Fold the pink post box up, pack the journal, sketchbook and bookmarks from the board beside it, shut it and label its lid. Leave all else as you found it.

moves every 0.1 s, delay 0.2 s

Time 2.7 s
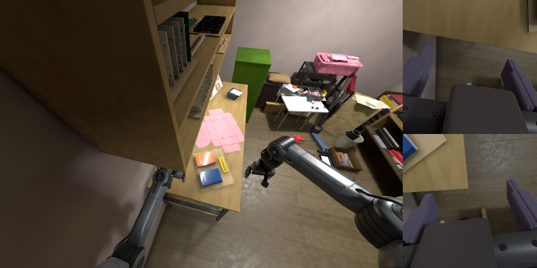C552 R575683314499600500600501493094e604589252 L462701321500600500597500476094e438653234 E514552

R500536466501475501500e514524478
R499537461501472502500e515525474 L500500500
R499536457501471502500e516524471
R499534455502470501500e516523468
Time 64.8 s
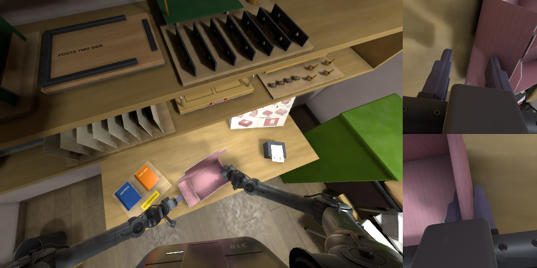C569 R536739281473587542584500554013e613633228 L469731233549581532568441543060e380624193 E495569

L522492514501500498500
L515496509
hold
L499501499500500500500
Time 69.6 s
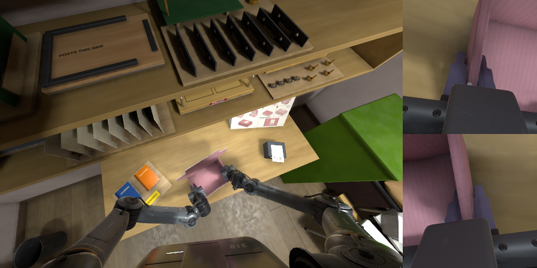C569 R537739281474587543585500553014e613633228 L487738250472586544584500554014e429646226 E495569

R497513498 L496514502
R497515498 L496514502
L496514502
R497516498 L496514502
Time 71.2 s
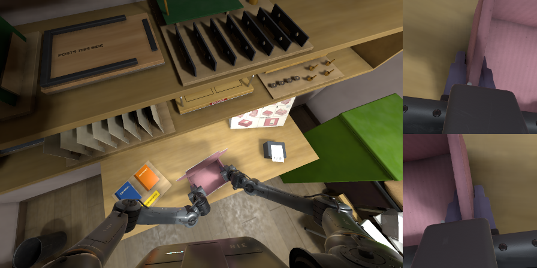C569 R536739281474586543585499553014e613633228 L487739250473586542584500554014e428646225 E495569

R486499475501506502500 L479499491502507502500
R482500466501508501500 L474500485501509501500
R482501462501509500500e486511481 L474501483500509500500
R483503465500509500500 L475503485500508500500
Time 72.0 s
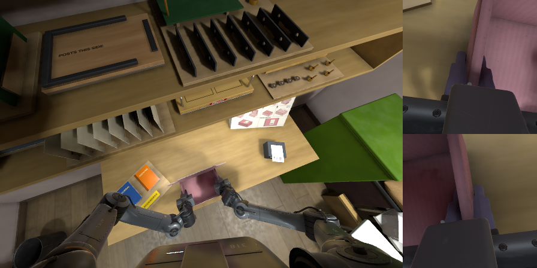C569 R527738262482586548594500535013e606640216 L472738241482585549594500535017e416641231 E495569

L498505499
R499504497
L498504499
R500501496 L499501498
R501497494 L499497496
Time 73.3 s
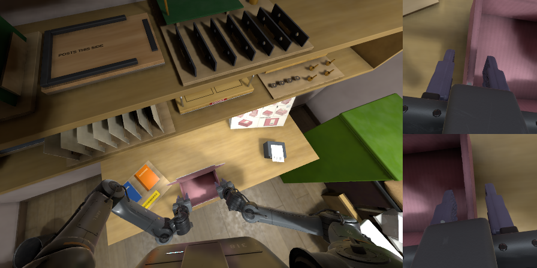C569 R529722256478591536590504544040e620630217 L472722235492590542597497525040e407632241 E495569

R504485496494495499500 L501485496496505496500
L501495499
R500500500499500500500
hold
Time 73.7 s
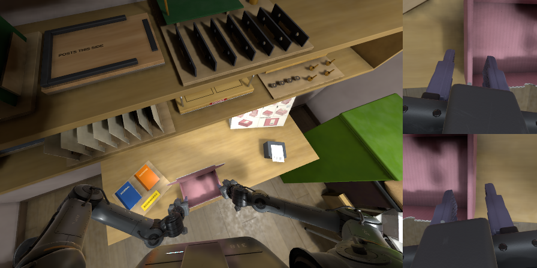C569 R531713253477594525585508552040e624625219 L473713233501594534598492517040e397628236 E495569

hold
R500501499
hold
hold
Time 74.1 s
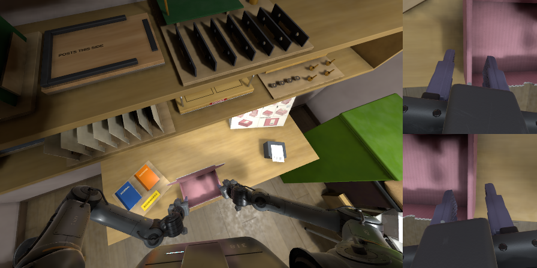C569 R531713253477594524585508551040e624625219 L473713233502594534598492517040e397628237 E495569

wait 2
R500498500 L500498500
R500491500e501490501 L500492500e499491499
R500484500e500482501 L501484501e498482497
R500481501e499479500 L500481501e498479497
R500484500e500483499 L500484499e499483498
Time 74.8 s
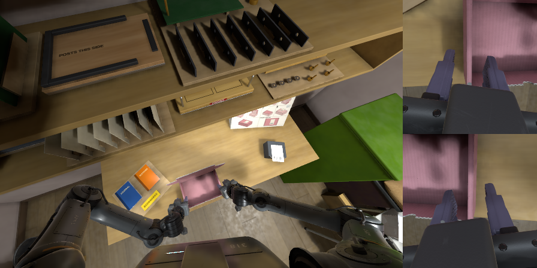C569 R531713253477594524585508551040e624624220 L473713233502594534598492517040e397627237 E495569

R500490500e500490500 L500490499e500490499
R500497500 Le500497500
hold
hold
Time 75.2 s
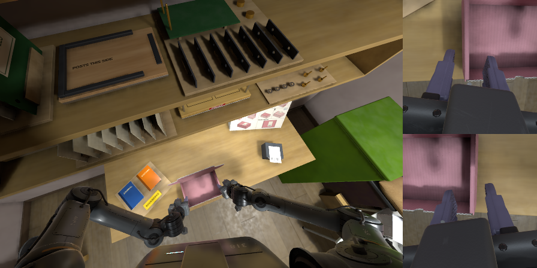C569 R531714253477594524585508551040e624625220 L473714233502594534598492517040e396628236 E495569

hold
B499501501
B493506504
B483515511
B473524518
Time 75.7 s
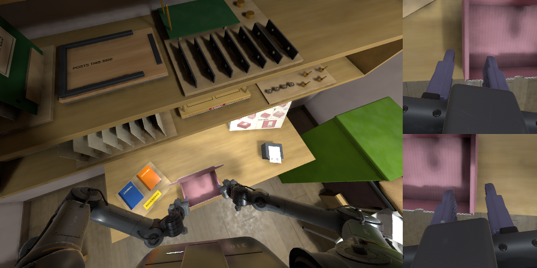C569 R531714254477594524585508551040e623625219 L473714233502594534598492517040e396628235 E495569

B464531523
B458536527
B456538529
B456537529
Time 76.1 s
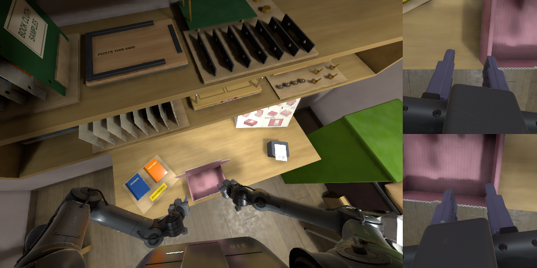C569 R531714254477594524585508551040e622625218 L473714233501594534598492517040e394628232 E495569

B460534526
B467528521
B477520516
B487511509
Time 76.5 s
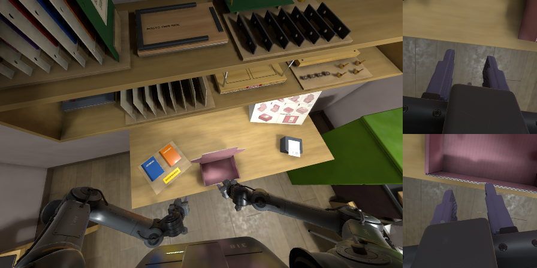C569 R531714253477594524585508551040e623625219 L473713232501594534598492517040e395628234 E495569

B498505504
B507508505
L500500502 B515517511
B521527518
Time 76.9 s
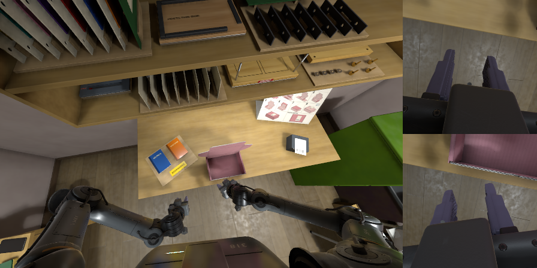C569 R531714253477594524585508551040e623625221 L473713232502594534598492517040e396628237 E495569

B527535524
B531542528
B535548532
B537551534
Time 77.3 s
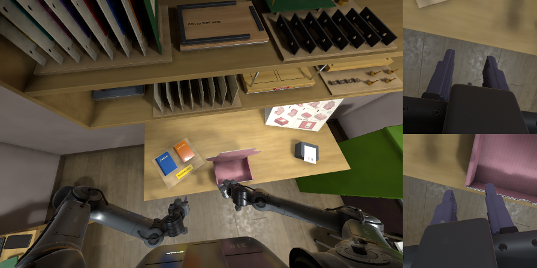C569 R531714253477594524585508551040e621625223 L473714233502594534598492517040e393628237 E495569

B538551534
B537549533
B535546531
B531542528
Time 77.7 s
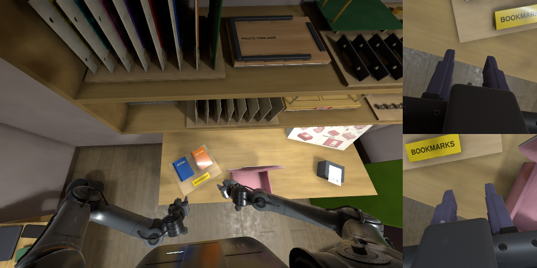C569 R531714254477594524585508551040e621625223 L473714233501594534598492517040e393628237 E495569

B526535523
B520527518
B513517512
B506507506
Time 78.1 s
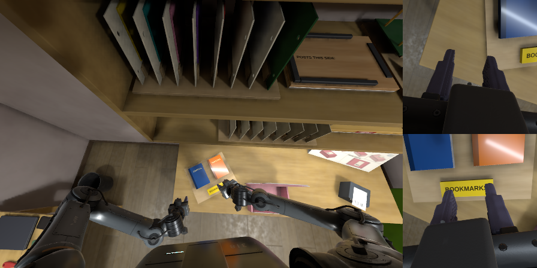C569 R531714254477594524585508551040e623625221 L473714233501594534598492517040e395628236 E495569

hold
hold
hold
hold
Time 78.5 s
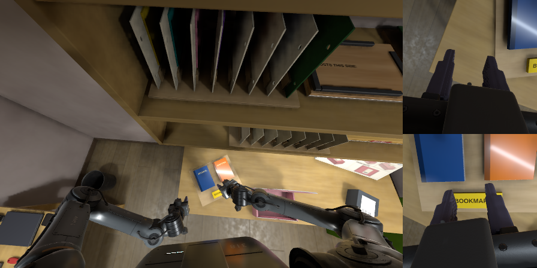C569 R531714253477594524585508551040e624625220 L473714233502594534598492517040e397628236 E495569

hold
R497504498499509502460 L506504509498507501460
R494507496497517504500 L510507518497515502500
R493509494496521505500 L507509521496518502500
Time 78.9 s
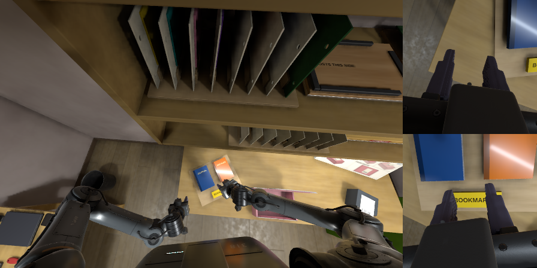C569 R531714254477594524586508550040e623626219 L474714233502594534599492515040e394629232 E495569

R493510495497524506500 L509510525495520502500
R492511495497526507500 L509511526494522502500e504511473
R491511494496527507500 L510512527494523503500
R491511495496528507500 L511512530494524503500
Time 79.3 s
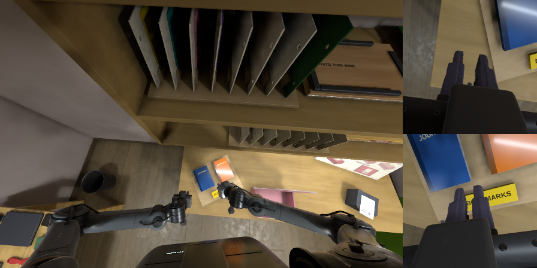C569 R528718251478594527597518517000e619631212 L478718243507596526599496487004e392632217 E495569

R491512493496528507500e483511483 L512512529494524503500
R491512493496528507500 L512512528494524503500
R491512494496529507500 L513512529494524503500
R491512494496529507500 L513512528493524503500
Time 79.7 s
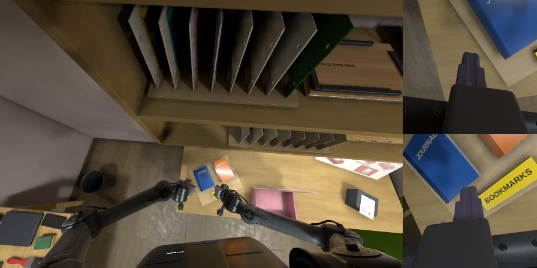C569 R524723248479593530592529475000e611636204 L483723256510598515588498453000e403638221 E495569

R491511493496528507500 L513512529494524503500
R491511494496528507500e478508482 L513512530494524503500
R491512493495528507500 L512511529494524503500
R491512494496527507500 L512511529494523503500
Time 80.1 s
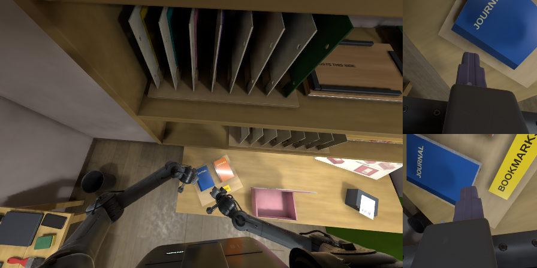C569 R520728245483593532569534436000e601640194 L489729269509600502566496425000e418639236 E495569

R491511494497520505500 L511510525496517503500
R493509495498511503500 L510508522498510501500
R495506496499505501500 L507507517
R496504497 L505505512500501500500
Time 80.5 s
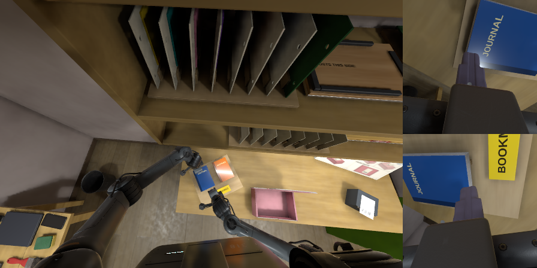C569 R516734243486594532539535415000e592642188 L494734281504600492541491409000e434635249 E495569

R497502498 L502502506
hold
L500500500
hold
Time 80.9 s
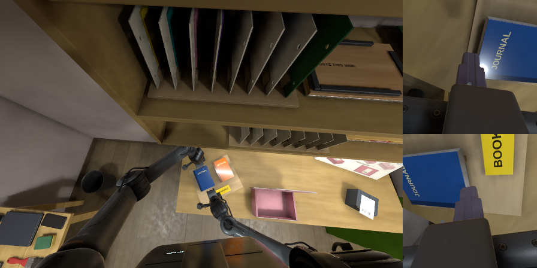C569 R514735242486594532537535414000e591642187 L496735285504600492539491408000e437634251 E495569

hold
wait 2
L501500500
hold
hold
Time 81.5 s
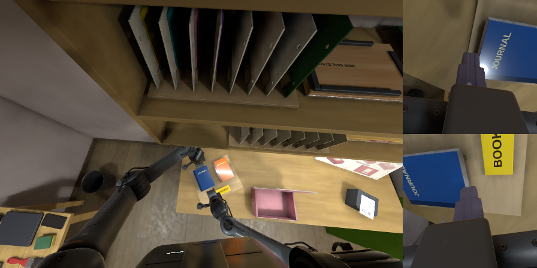C569 R514735242486594532537535414000e591642187 L496735285504600492539491408000e437634251 E495569

hold
R500511502 L500511498500500501500
R500521503501500500500 L501522496
R500522502e493504506 L501523495
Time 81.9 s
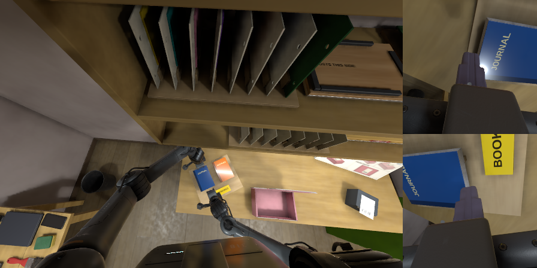C569 R514736242486594532537535414000e590643188 L496736285504600492539491408000e439635251 E495569

R499518501e494504506 L501518497
R499513502e495503504 L501513499
R499508502 L501508498
R498504504 L502504495
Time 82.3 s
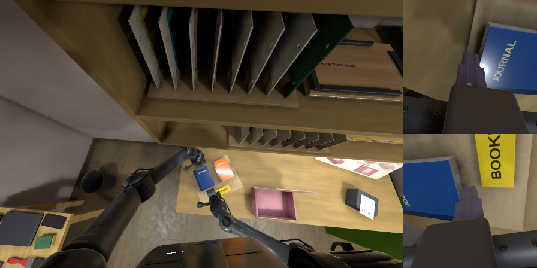C569 R514745243486593533537536414000e587644190 L497745284503600492539491408000e444635250 E495569

R496501508 L503501492
R496500510 L504500490
R495500512 L505500488
R495499512 L505500487
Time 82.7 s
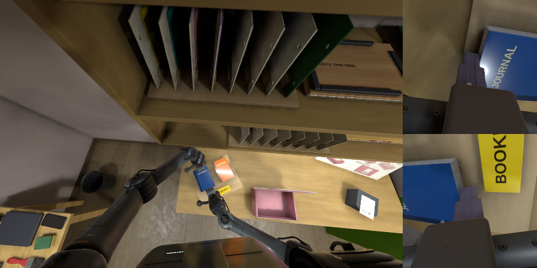C569 R513746244487594532537535414000e585645191 L497746282503600493539492408000e443636248 E495569

R495497512 L505498488
R496488512 L506490488
R496478512503500502500 L506482489497500499500e491499500
R500473514501493501500 L503477486497493498500e484501496
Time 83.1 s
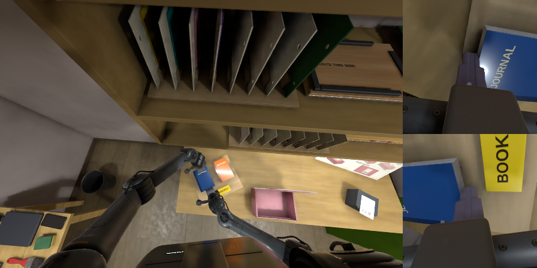C569 R513746244488595530538532413000e585645191 L497745281502600495540494409000e441636248 E495569

R504472514499486500500 L500475482497487498500
R508472511499483500500 L500476477497484498500
R508474506499483500500e527492507 L503479472497483498500
R509478501499483500500e525491506 L506482467497483497500
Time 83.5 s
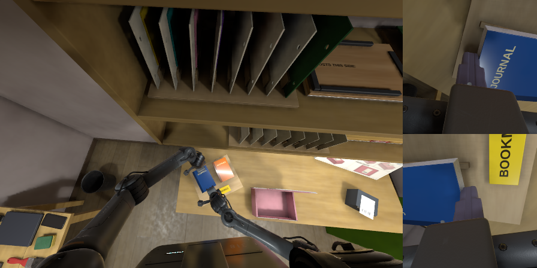C569 R516736245486596524551528418000e595642192 L495735279502600495553495415000e432638244 E495569

R509481499499483500500 L508486464497483497500
R509486496499482500500 L510490461497483497500
R509490494499482500500 L512493459498483497500
R508492493500483499500 L514495458498483497500
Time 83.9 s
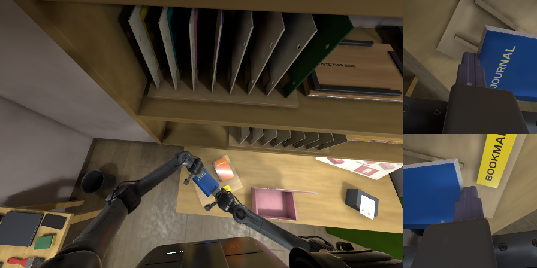C569 R524728241486598514572520433000e605638192 L494727268503600496574495432000e426642234 E495569

R507493492500483499500 L515497458498483496500
R505494492500482500500 L515497459497483496500
R504494492500482500500 L516497459497483496500
R504494492501482499500 L519496459498483496500
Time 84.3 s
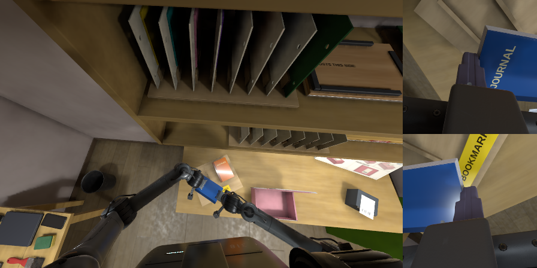C569 R531726234490599505588511454000e610634192 L495726253504600498589495454000e422646220 E495569

R502495491501482500500e513494513 L519496459498482496500e496503476
R501495490501482502500 L520495459498482496500
R500494492502484504500 L521495463498484496500
R495495494502490504500 L519495475498490496500
